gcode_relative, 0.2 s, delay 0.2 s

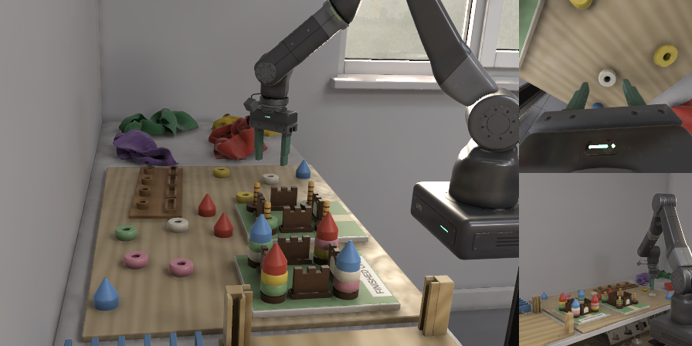R 482 -266 899, 0 0 -100, 71 -71 -1, 62. Base. Camera 796 1190 1339, -18 -93 -31, -98 18 4

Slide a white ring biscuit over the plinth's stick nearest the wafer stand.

G91 G1 X0.0 Y-0.2 Z-4.4
